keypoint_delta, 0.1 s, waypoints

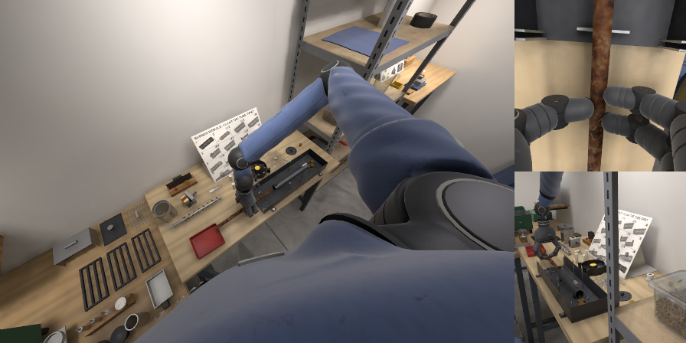R -60 846 358, -2 100 -2, 61 0 -79, 8, tips 0 -18 160, 15 13 161, -15 13 161. Base. Head -24 55. Camera 1726, 0 82 57, 100 0 0

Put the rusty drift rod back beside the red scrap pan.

R493497496506500493496500506t500514491i500489493m500488493 B500500500 E496498
